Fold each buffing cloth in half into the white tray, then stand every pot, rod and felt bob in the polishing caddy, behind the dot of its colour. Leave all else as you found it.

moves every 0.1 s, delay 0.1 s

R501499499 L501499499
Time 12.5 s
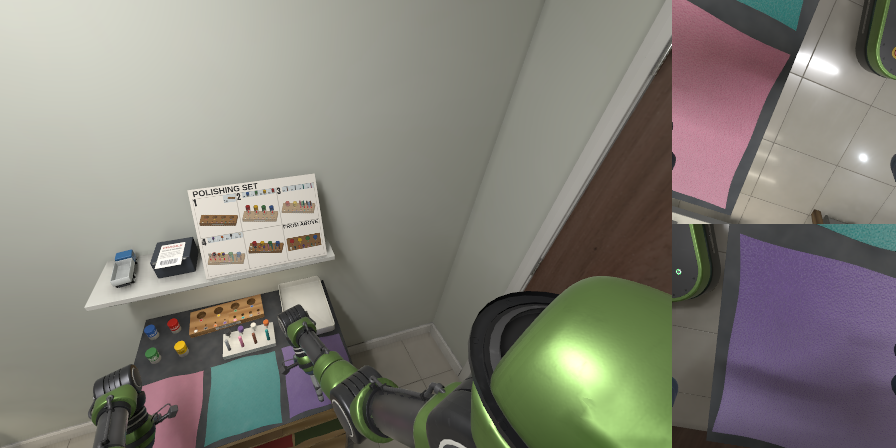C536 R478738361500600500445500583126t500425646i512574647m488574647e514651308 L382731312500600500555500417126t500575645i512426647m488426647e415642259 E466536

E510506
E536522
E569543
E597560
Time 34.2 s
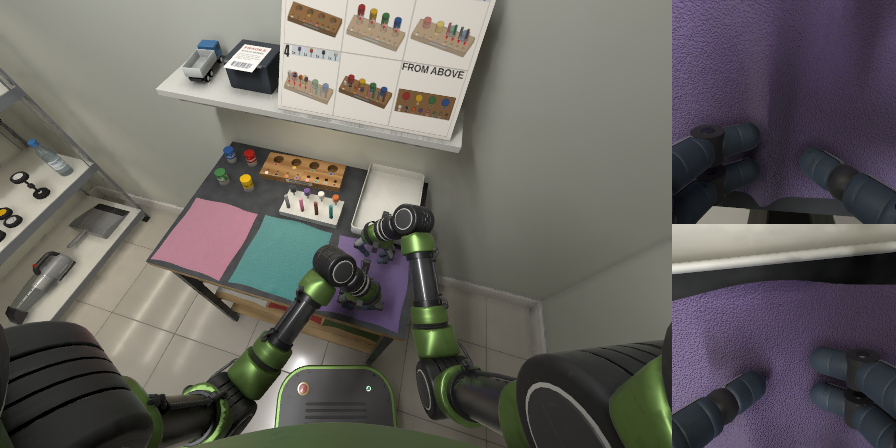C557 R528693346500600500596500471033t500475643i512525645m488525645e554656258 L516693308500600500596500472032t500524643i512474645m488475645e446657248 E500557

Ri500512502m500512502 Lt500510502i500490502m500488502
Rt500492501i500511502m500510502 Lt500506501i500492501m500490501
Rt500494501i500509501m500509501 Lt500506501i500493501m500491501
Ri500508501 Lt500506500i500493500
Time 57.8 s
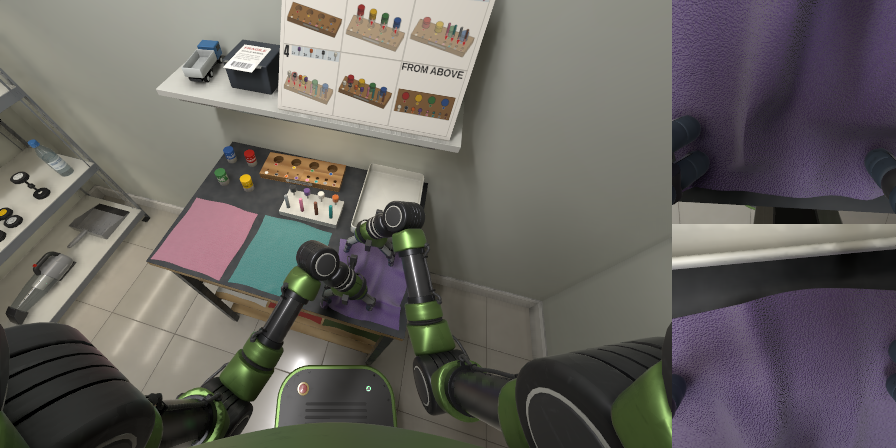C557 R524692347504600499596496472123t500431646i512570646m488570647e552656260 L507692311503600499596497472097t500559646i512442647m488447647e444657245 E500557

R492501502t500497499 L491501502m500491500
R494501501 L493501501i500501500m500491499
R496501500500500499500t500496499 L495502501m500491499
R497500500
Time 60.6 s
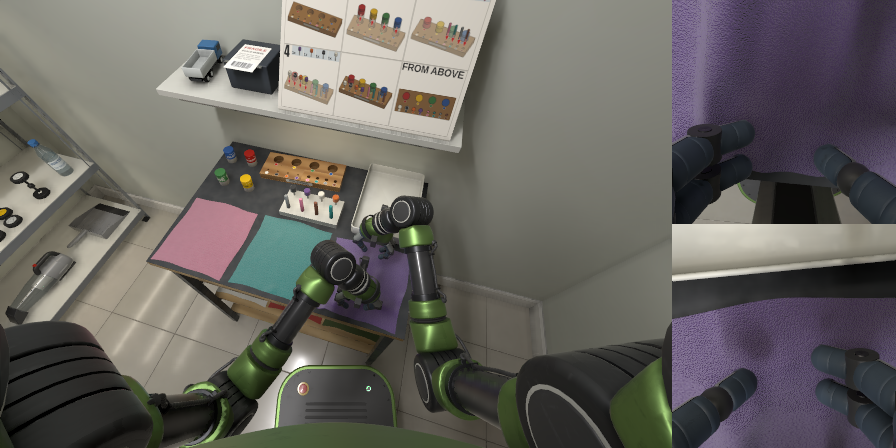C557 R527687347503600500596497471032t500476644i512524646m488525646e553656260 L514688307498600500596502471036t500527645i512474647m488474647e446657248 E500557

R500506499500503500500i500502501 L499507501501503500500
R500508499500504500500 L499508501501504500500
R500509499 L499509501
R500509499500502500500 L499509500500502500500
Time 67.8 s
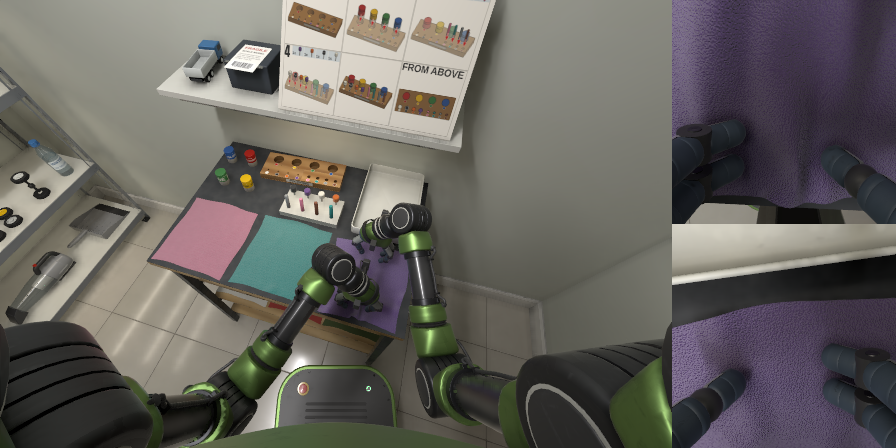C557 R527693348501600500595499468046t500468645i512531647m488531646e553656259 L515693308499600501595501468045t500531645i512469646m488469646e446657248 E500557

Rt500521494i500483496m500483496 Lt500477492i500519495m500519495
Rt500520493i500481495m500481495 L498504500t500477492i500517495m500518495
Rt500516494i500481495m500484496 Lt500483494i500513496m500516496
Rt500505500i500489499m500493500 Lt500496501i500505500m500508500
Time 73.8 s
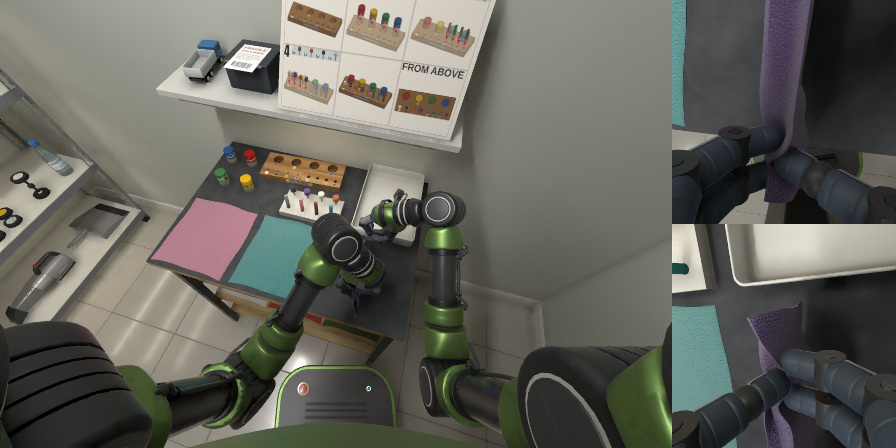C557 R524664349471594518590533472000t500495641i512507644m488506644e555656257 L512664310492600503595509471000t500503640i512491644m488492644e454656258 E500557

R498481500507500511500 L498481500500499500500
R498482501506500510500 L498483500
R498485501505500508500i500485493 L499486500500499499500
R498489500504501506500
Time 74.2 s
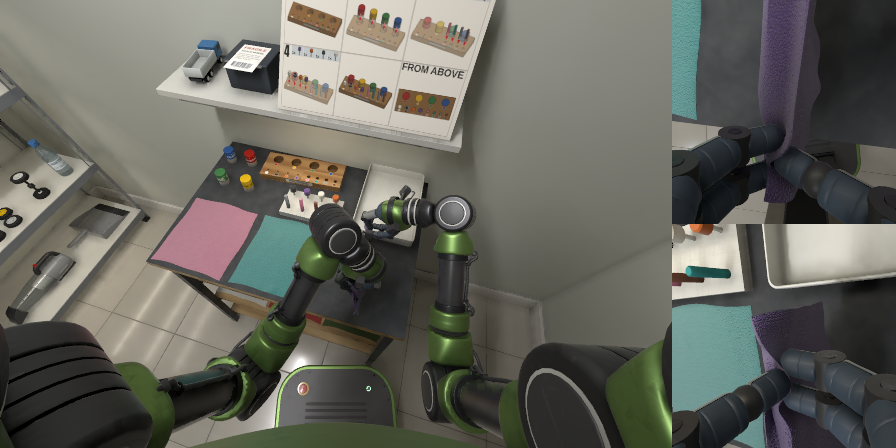C557 R523658350460588525585546475000t500495641i512507644m488506644e555657255 L511658310492600503596509472000t500503640i512491644m488492644e456655261 E500557

R498493500503501505500
R499496499
hold
hold
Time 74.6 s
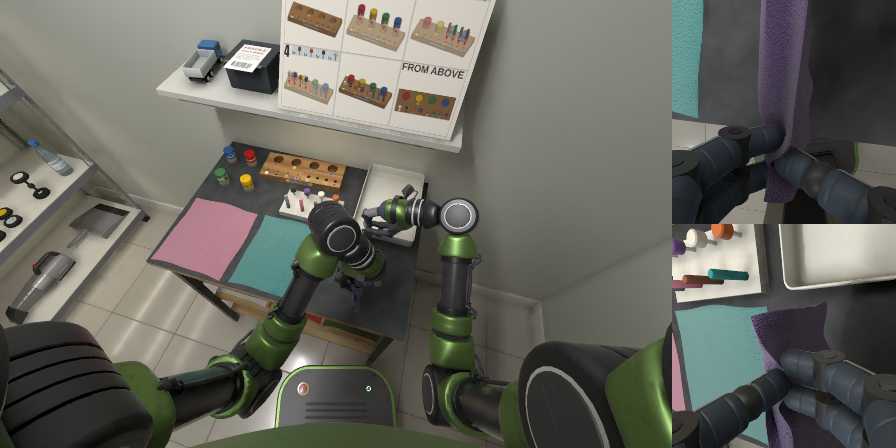C557 R523656350456586527583550475000t500495641i512506644m488506644e555657254 L511658310492600503596508472000t500503640i512491644m488492644e457655261 E500557

hold
hold
hold
hold
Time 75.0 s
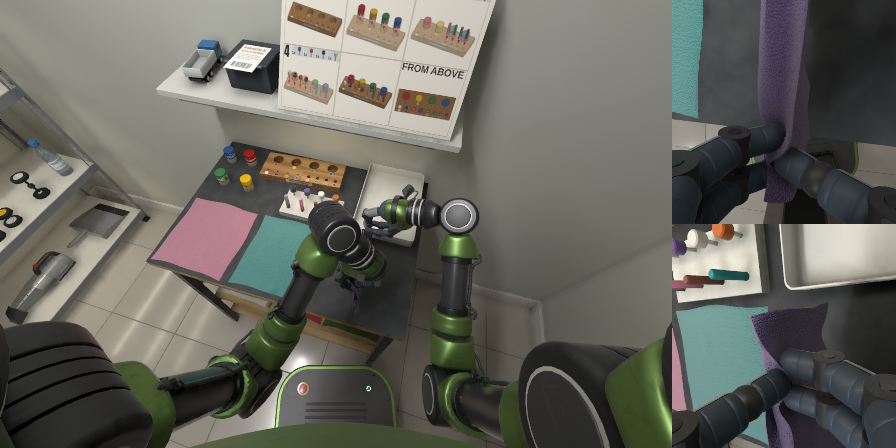C557 R523656350456586528583550475000t500495641i512507644m488506644e555657253 L511658310492600503596508472000t500503640i512491644m488492644e457655261 E500557

hold
hold
hold
hold
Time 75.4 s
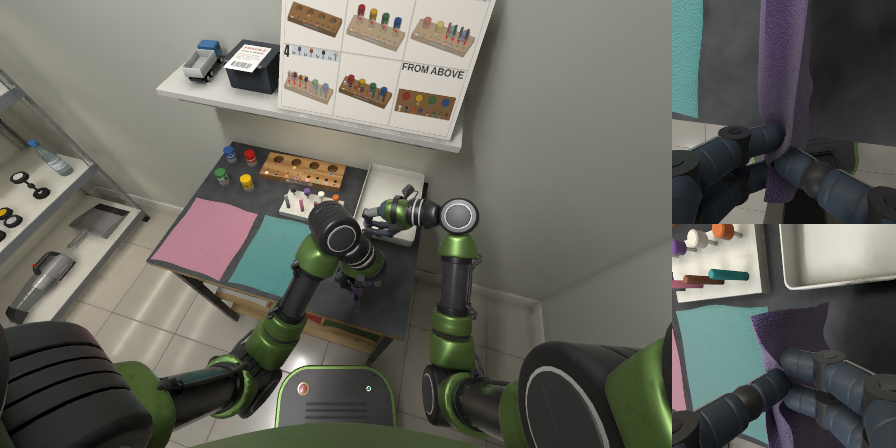C557 R523656350456586527583550475000t500495641i512506644m488506644e555657254 L511658310492600503596508472000t500503640i512491644m488492644e457655261 E500557

R500499502501500500500 L499499501
R500499504502500501500 L500499503
R501500509503501503500m500485493 L500499508501500500500
R502500513504502505500 L501499513
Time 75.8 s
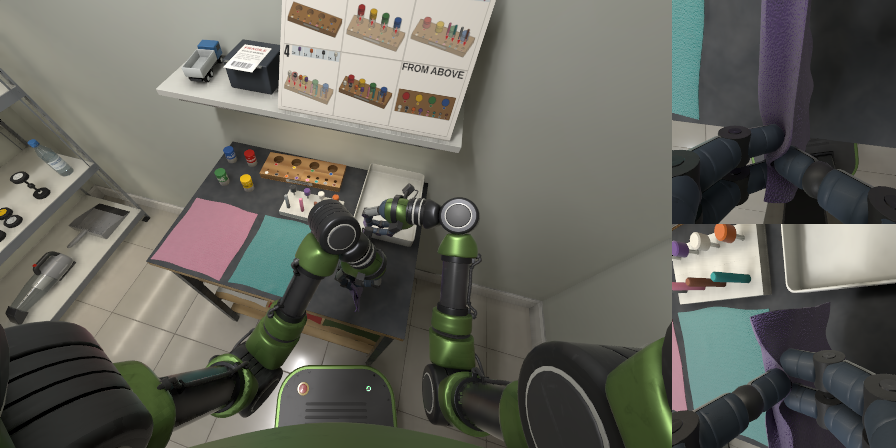C557 R523656351455585529582552476000t500495641i512506644m488506644e556657254 L511658311492600503596508472000t500503640i512491644m488492644e457655262 E500557

R503500519505503507500 L502499519502500501500
R503500523506503508500t500516491 L502499524502500501500
R503500526507503509500 L503499527502500501500
R504500528507503509500 L502499528503500501500
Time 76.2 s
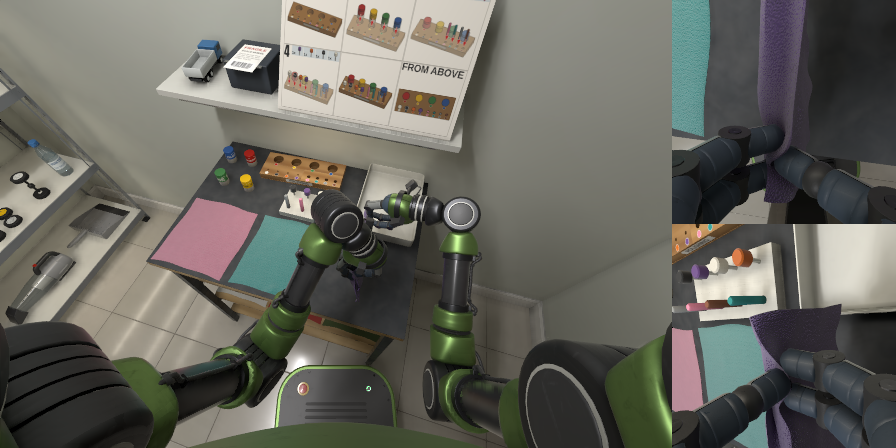C557 R524656359449578536576560477000t500495641i512506644m488506644e556656256 L512657319491600505596510472000t500503640i512491644m488492644e460653267 E500557

R504500528507503509500 L503498529
R504500528507503508500 L503499528503501500500
R504500528506503507500 L504498528503501500500
R504500529505503505500 L503499528503501501500
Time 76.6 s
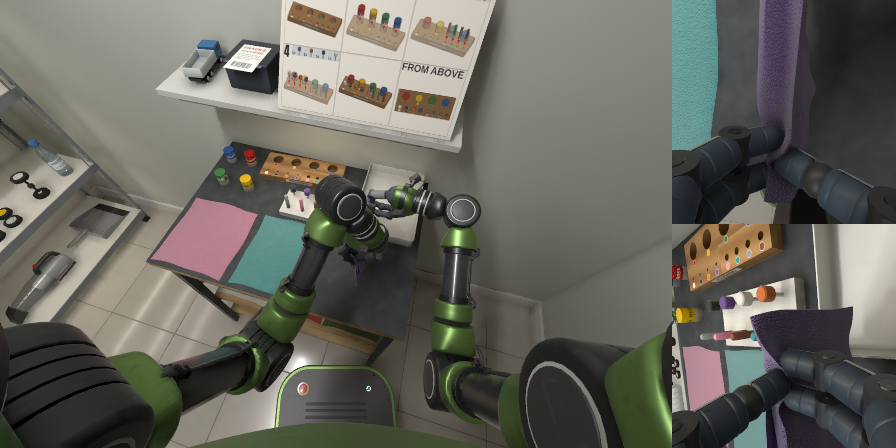C557 R526656369443570543569569480000t500495641i512506644m488506644e557656260 L514657329491599507595511472000t500503640i512491644m488492644e463651272 E500557

R504499529504503504500 L504498529503500501500
R505500529 L504499529503500501500
R505499528502502502500 L504499528504500500500
R505499528 L504499528504501500500
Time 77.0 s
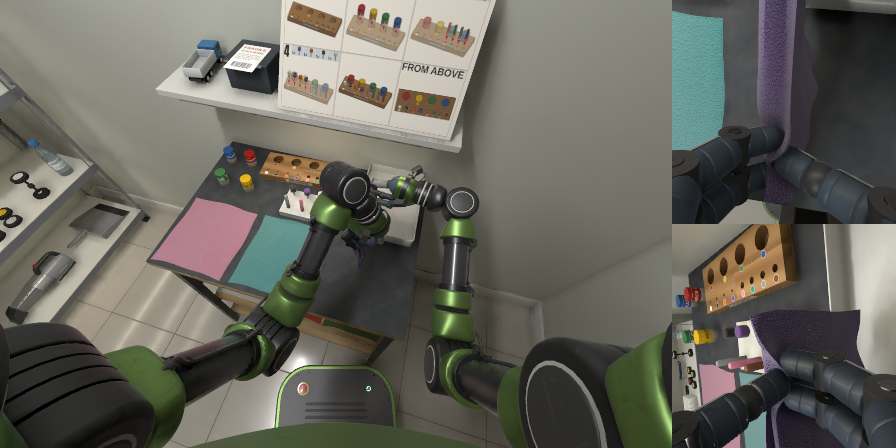C557 R527656379441566547566573481000t500495641i512506644m488506644e558654267 L515657339490599511595513472000t500503640i512491644m488492644e466648278 E500557

R505499528502501501500 L505498528504501501500
R505499529502501501500 L505498528503501501500
R505499529502502501500 L505498528504500501500
R505500529 L505499528504500501500
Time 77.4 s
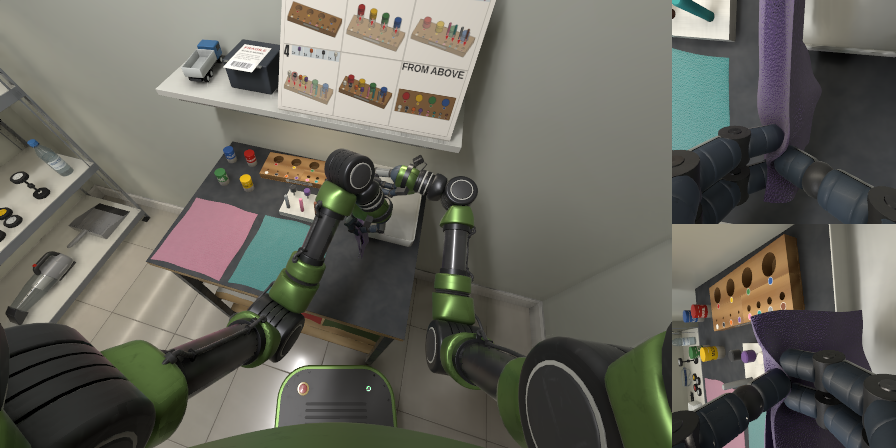C557 R529656389441564548565574481000t500495641i512506644m488506644e560652275 L517657349489598514595515472000t500503640i512491644m488492644e468645284 E500557

R505499528501502501500 L505498528504500501500
R505499528 L505498528504501500500
R505499529502501501500 L505498528504501500500
R505499529 L505499528504501500500
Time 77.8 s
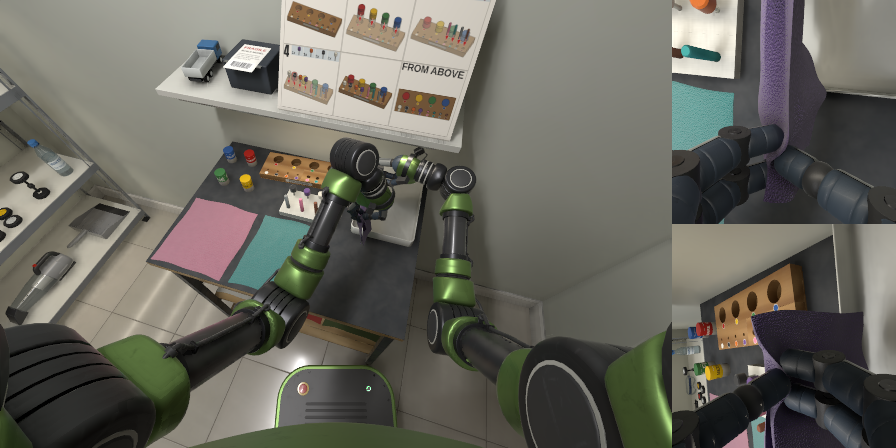C557 R531656399440563550564575481000t500495641i512506644m488506644e561649284 L519656359488598519595517472000t500503640i512491644m488492644e471642289 E500557

R506499529 L505499528504501501500
R506499529501501500500 L505498528504501501500
R506499528 L505498527505500501500
R506499527 L506498526505500501500
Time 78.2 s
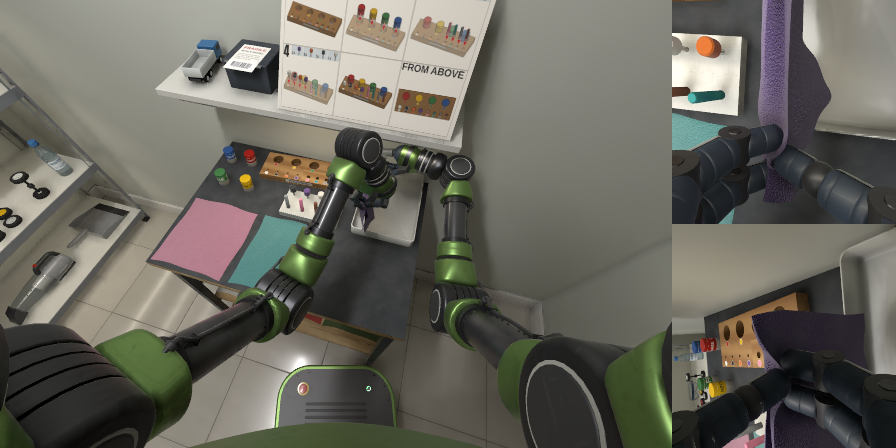C557 R533657409440562551563575482000t500495641i512506644m488506644e563644292 L521656369487597523594519472000t500503640i512491644m488492644e473638295 E500557

R505498523 L505498523
R504498519 L504498519503501500500
R503499514 L503499513503501500500
R501499509500501500500 L502499508
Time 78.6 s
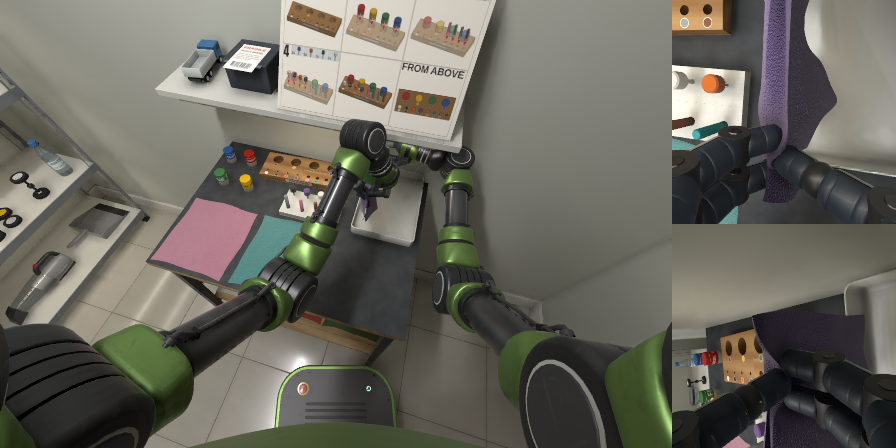C557 R535656416440562551563575482000t500495641i512506644m488506644e564639299 L523656377487596526594521472000t500503640i512491645m488492644e475634298 E500557

R500499505
hold
hold
R499499499
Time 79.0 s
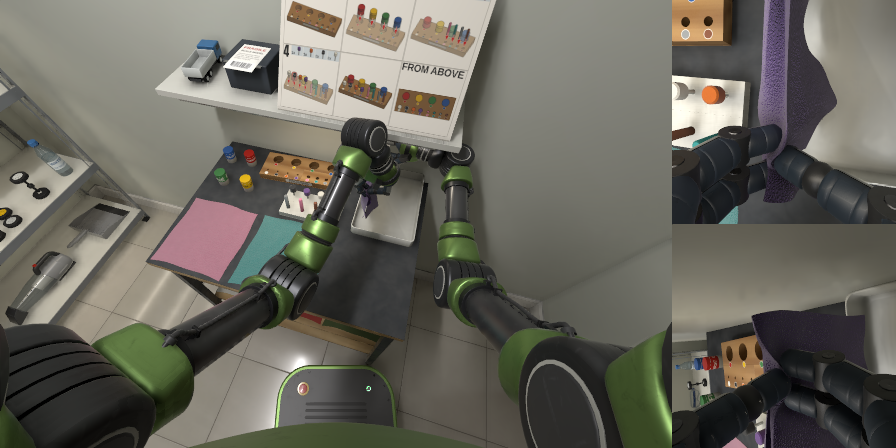C557 R535656418441562551563576481000t500495641i512506644m488506644e564638300 L523656378487595527594521472000t500503640i512491645m488492644e475634299 E500557

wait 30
R499501499 L499500498
R499502499500500499500 L498502499
R498506499500500498500 L498506499
R497508499500500497500 L498509499
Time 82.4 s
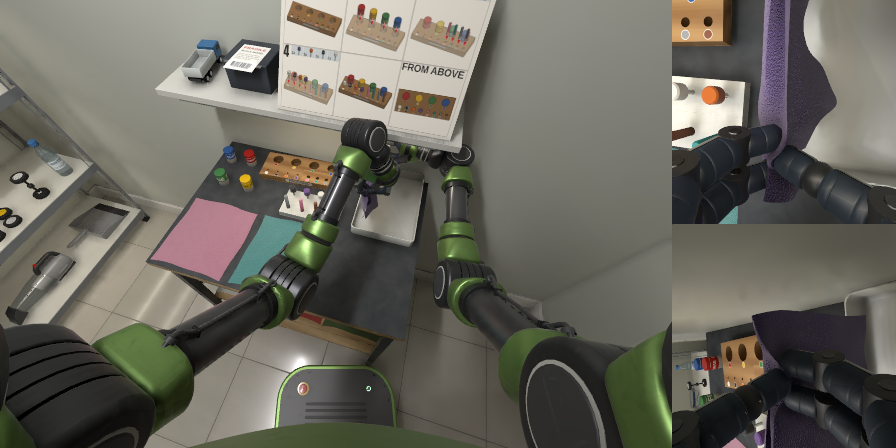C557 R536657418441562551563575481000t500495641i512506644m488506644e564638300 L523656378487595527594521472000t500503640i512491645m488492644e475634299 E500557

R497512499499500497500 L498512499
R497515499499500496500 L498515499
R498516499499500495500 L498517498
R498517499499500495500 L499517498
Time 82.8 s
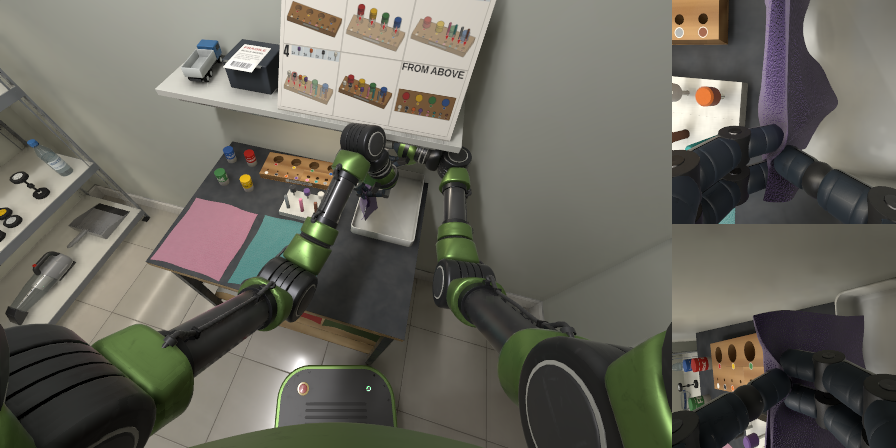C557 R535661418443565551566573481000t500495641i512506644m488506644e564638301 L523661379487595527594521472000t500503640i512491645m488492644e474635297 E500557

R499516498498500495500 L500517498
R501515498498500495500 L501516498
R504514498498500494500 L504516497
R506514497499501494500 L506515496
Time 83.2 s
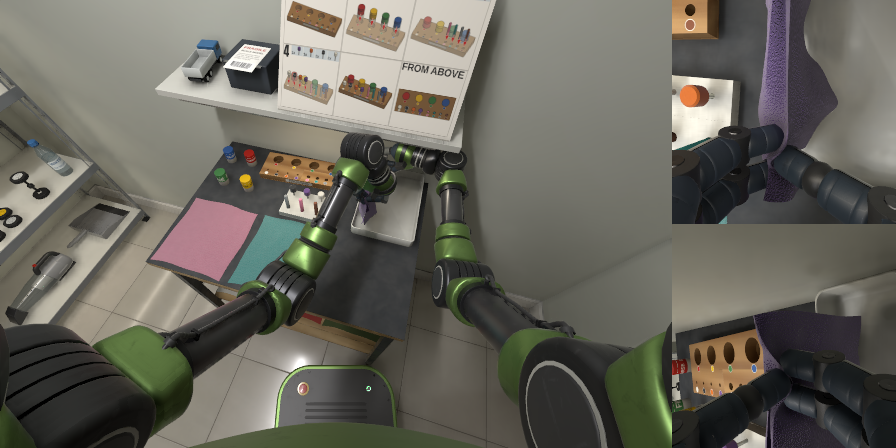C557 R536667418447569549570568480000t500495641i512506644m488506644e564638301 L524667378487595527594521472000t500503640i512491645m488492644e474636296 E500557

R508513496499501494500 L509514495
R509513496499500495500 L510514495
R510513496498500495500 L511514495
R510513496498500494500 L510514495
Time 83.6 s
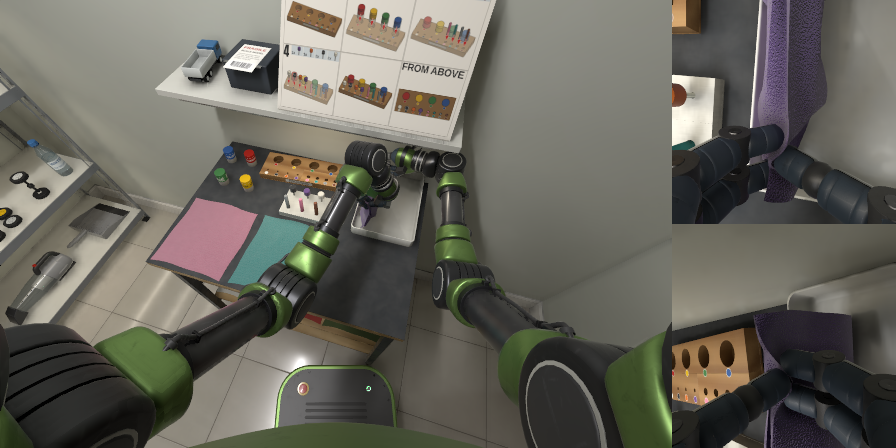C557 R539672417452573548574563478000t500495641i512506644m488506644e564638300 L527672378487595527594521472000t500503640i512491645m488492644e475637295 E500557

R510513496498500494500 L510514495
R510513496498500493500 L510514494500500499500
R511513496498500493500 L511514494
R511512496498500493500 L512513494
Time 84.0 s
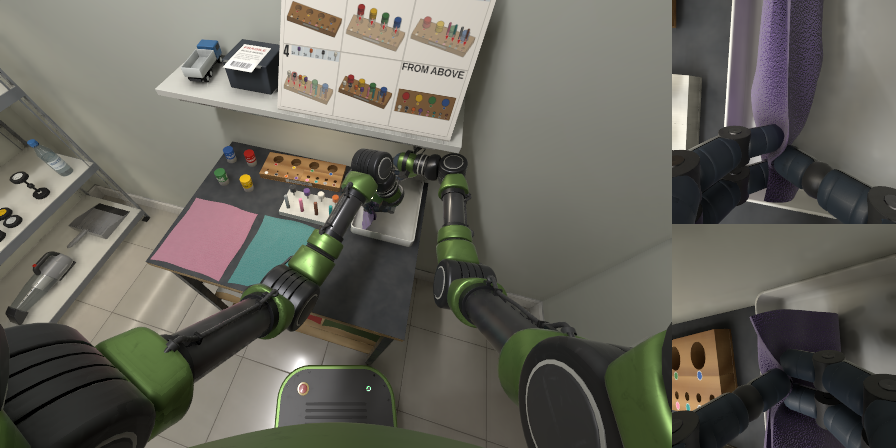C557 R543677416457578546579557477000t500495641i512506644m488506644e565638300 L531677376487595527594521472000t500503640i512491645m488492644e476637294 E500557

R512512496498500493500 L512513494500500498500
R511511496498500493500 L512513494
R511511496498500492500 L511513494499500498500
R510511496498500492500 L511512495499500498500
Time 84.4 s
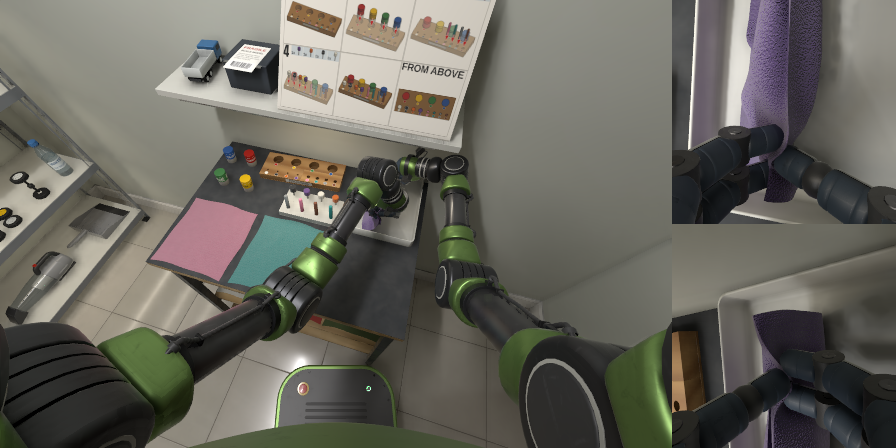C557 R547682414464582544583550476000t500495641i512506644m488506644e565638300 L535682375488596527594519472000t500503640i512491645m488492644e477637293 E500557

R510510496498500491500 L510511495
R509510496498500491500 L510511495500500498500
R508509496497500491500 L510511495500500498500
R507509497496500490500 L509510495500500497500
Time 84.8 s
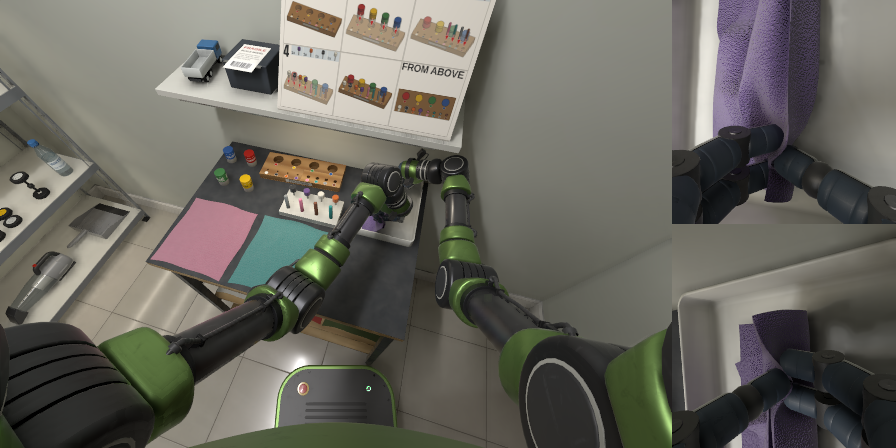C557 R551686413472586542588541475000t500495641i512506644m488506644e565638300 L539686374490596526595517472000t500503640i512491645m488492644e478636293 E500557

R507508497496500490500 L509509495
R508507497497500491500 L508508495500500498500
R508506497497500492500 L509506496
R508504497498500493500 L508505496
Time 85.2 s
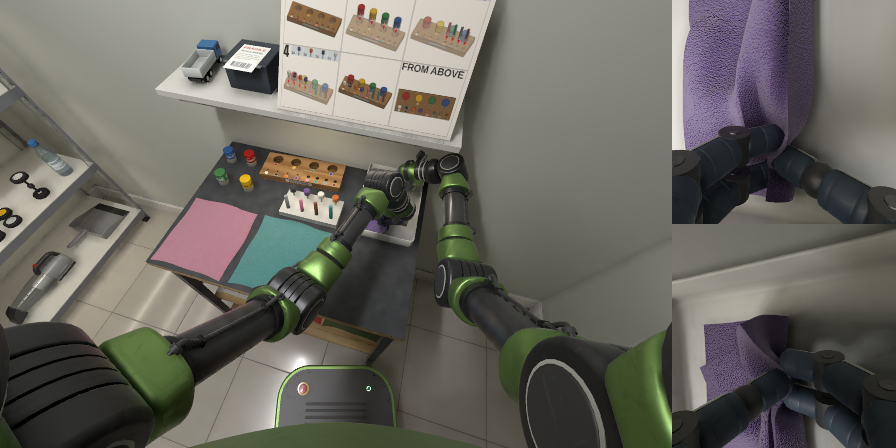C557 R554689412482591538592530473000t500495641i512506644m488506644e565638301 L542689373492596526595515473000t500503640i512491645m488492644e479636293 E500557

R506502498498500494500 L507503496
R505501498 L505501497
R503500498 L504500497
R502499498500500499500
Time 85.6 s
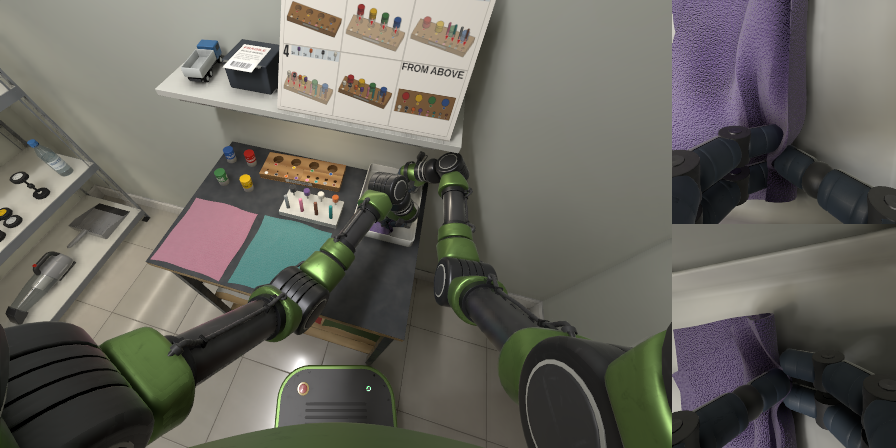C557 R557691411487592536593524473000t500495641i512506644m488506644e565638301 L545690372493596526595515473000t500503640i512491645m488492644e480635293 E500557

R501499499
hold
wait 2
R500499499500502499500 L500499498500500499500
R500499499499503498500
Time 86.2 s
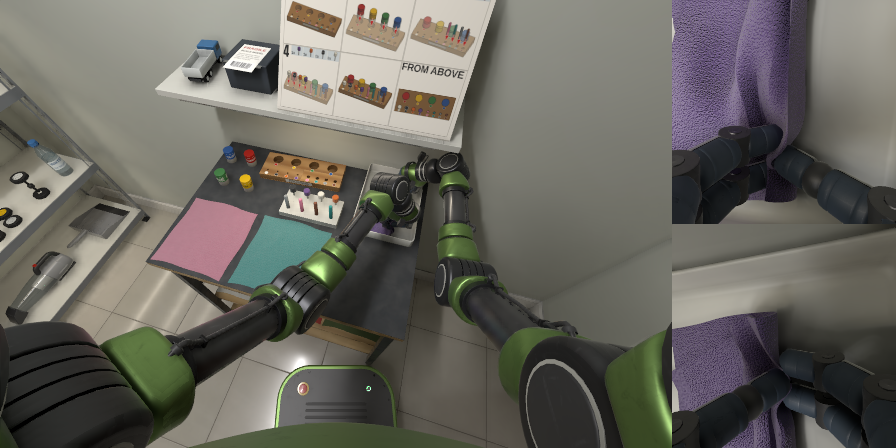C557 R557691411488593536593523473000t500495641i512506644m488506644e565638301 L545690372493596526595514472000t500503640i512491645m488492644e480635293 E500557

R501499499498506497500 L501499498499500498500
R502498499497508496500 L502499498499500497500
R503499499496510495500 L503499497499500496500
R504499499496511495500 L504500497499500496500
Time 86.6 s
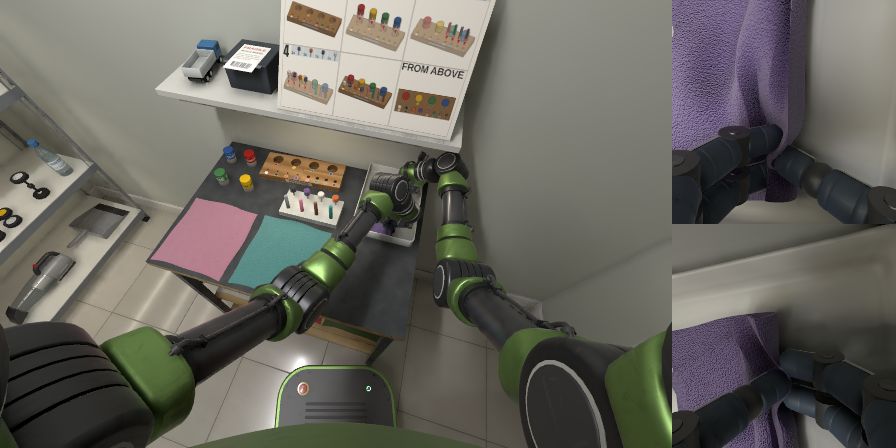C557 R558691411493594534592519466000t500495641i512506644m488506644e564638301 L546690372495597525595512472000t500503640i512491645m488492644e480635293 E500557

R504499499496512495500 L503500497499500496500
R504499499496512495500 L503499497499500496500i500516493
R504499499496512495500 L503499497499501496500
R503499499496511495500 L503499497499501496500
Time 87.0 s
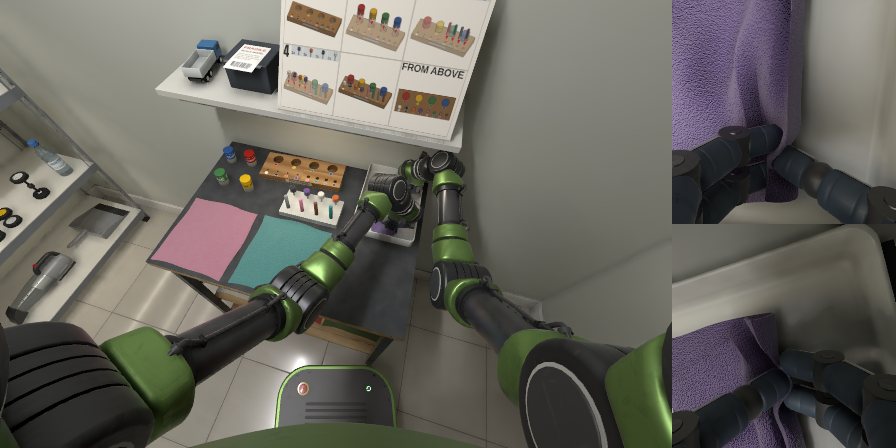C557 R560691411502596530588513455000t500495641i512506644m488506644e562639300 L548691371499597524596508472000t500503640i512491645m488492644e480635293 E500557

R502499499497509496500 L502500497
R501499500498506497500 L501500497
R501499500 L500499498500500499500
R501499500500502499500 L500499498
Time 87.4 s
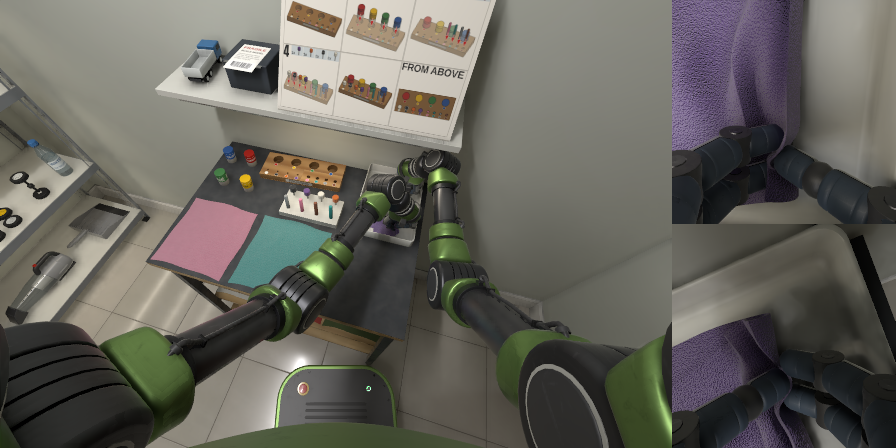C557 R561691410509596525583506445000t500495641i512506644m488506644e561639301 L549691371502597523596504472000t500503640i512491645m488492644e480636293 E500557

R500499500
hold
hold
R499499500500500499500t500514492i500488494m500487494 Lt500489495i500514494m500512495
R498499500500499499500t500504498i500496498m500496498 L499499498500500499500t500499500i500505497m500504498
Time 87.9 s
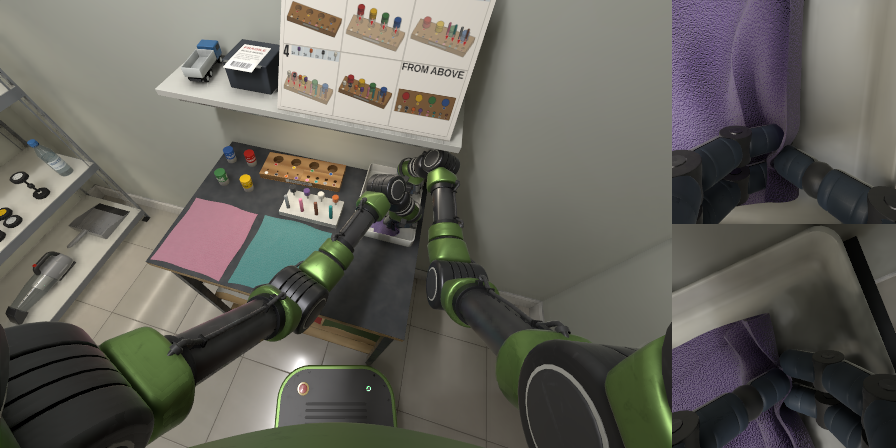C557 R562691410510596524583505444000t500495641i512506644m488506644e561639301 L549691371503597523596504472000t500503640i512491645m488492644e480635293 E500557

R498499500501498498500t500492503i500507502m500506502 Lt500510504i500496500m500495501
R498499499t500488504i500510502m500510502 L498499499499500499500t500514505i500492501m500492502
R498500499501498498500t500487504i500511502m500510502 Lt500515505i500492501m500492502
R497499498500498499500t500493502i500506501m500506501 L498499500500500499500t500508502i500495501
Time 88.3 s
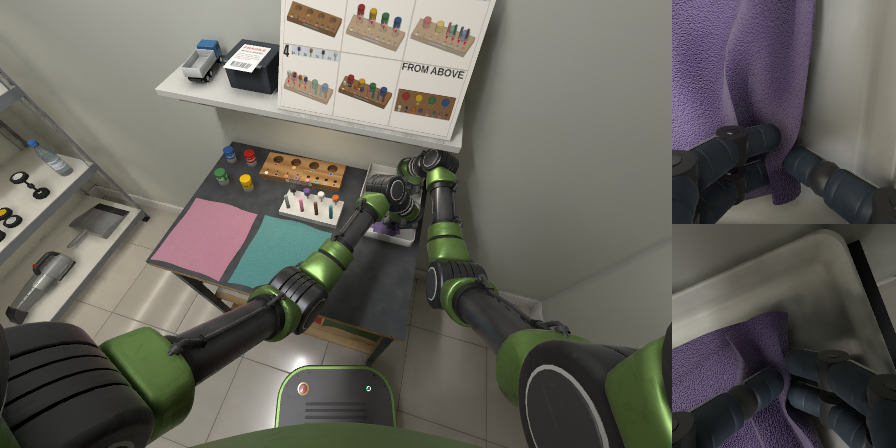C557 R561691411511596525584504445010t500486644i512513646m488513646e560639301 L549691371504597522596503472010t500513644i512487646m488487646e479636293 E500557

R498498498501498499500 L499498499t500502501m500498501
R499496497502498500500 L499497499
R500492497504498501500 L500494499501500498500
R500488496506497502500 L500491498
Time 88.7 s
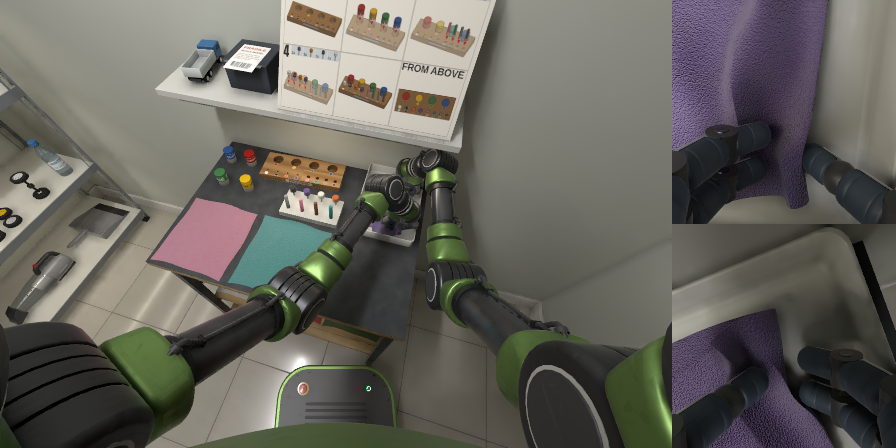C557 R561690410512596527585504447018t500482646i512517647m488516646e560639299 L549690371504597522596502472017t500518646i512483646m488483647e479636293 E500557

R500487496507496504500t500501500 L500489497501500498500
R500487495507496505500 L499489497
R500488496506495506500 L499489497
R499488496506495506500 L498489497
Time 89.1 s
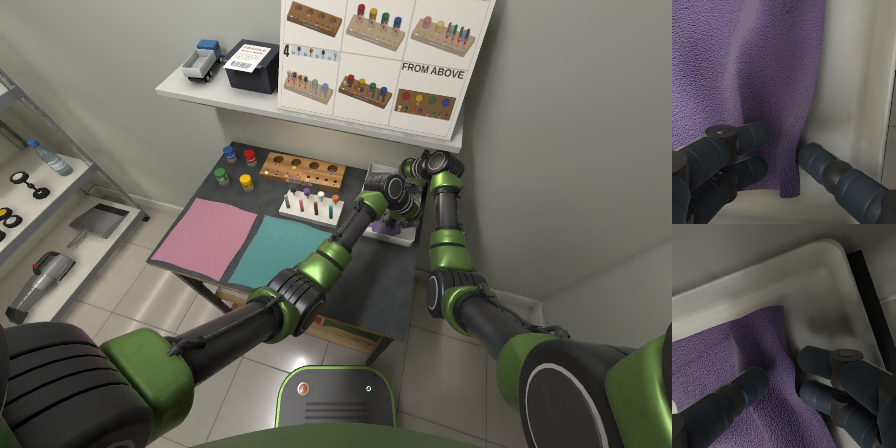C557 R561686409506594535587512452017t500483646i512517647m488517647e562642295 L549687371506597523596501472017t500518646i512483646m488483647e478637292 E500557

R499490496505496507500 L498488496
R499491496505496508500 L497489496
R498492496505497508500 L497489495
R498494497504497508500 L497490496
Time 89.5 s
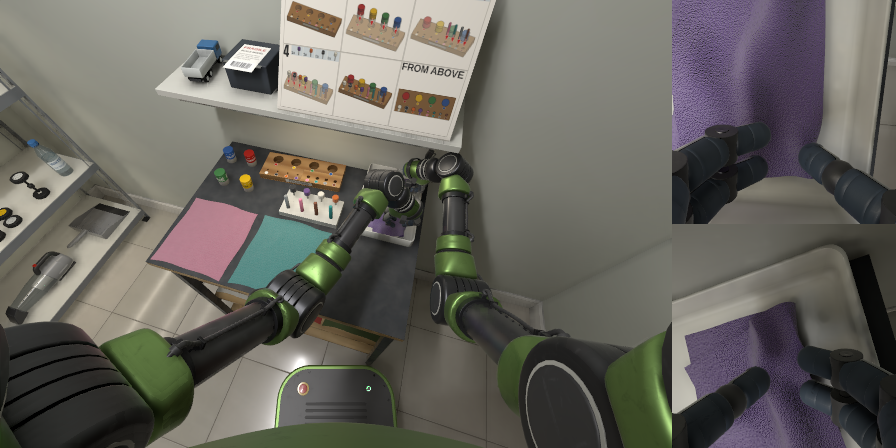C557 R561683409496591540588523457017t500483646i512517647m488517647e563643293 L549683370506597523596501472017t500518646i512483646m488483647e478637291 E500557

R498496497503498506500 L498492497
R499497498502498505500 L498494497
hold
hold
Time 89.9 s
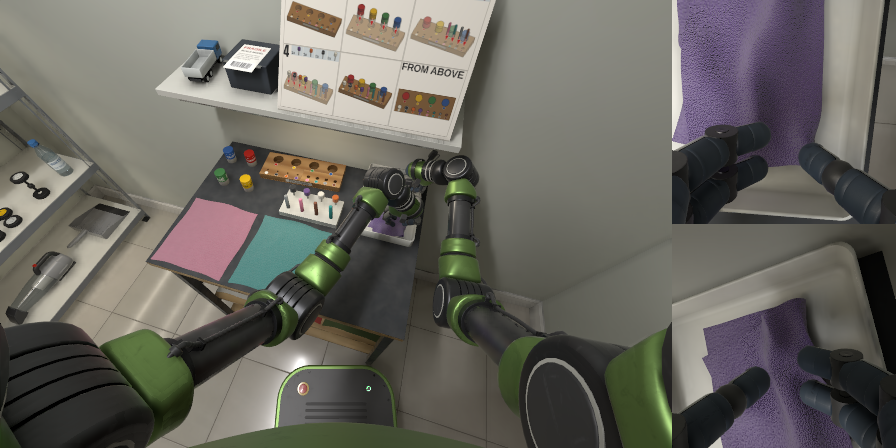C557 R560682408489590543587530460017t500483646i512517647m488517647e564644292 L548681369506597523596501472017t500518646i512483646m488483647e478638291 E500557

hold
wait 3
R498498498
hold
hold
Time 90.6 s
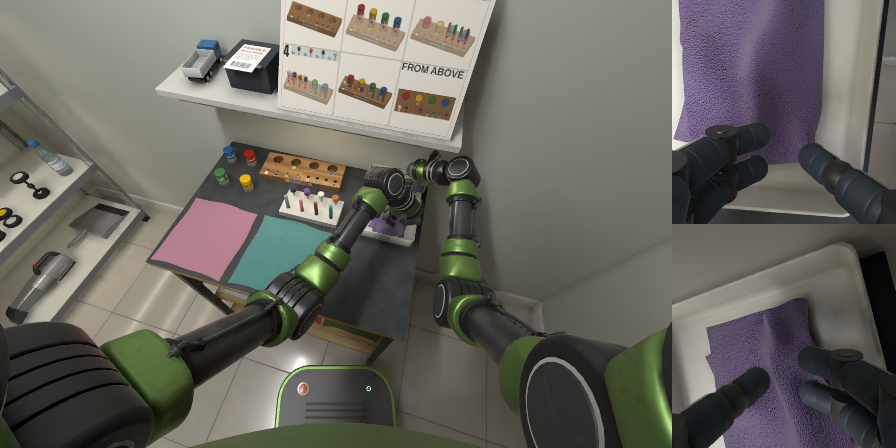C557 R560682408488589544587531461017t500483646i512517647m488517647e564644292 L548681369506597523596501472017t500518646i512483646m488483647e477638291 E500557

R499499499
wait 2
L498498498
L498497497
R498498499501499500500 L496495495499500500500
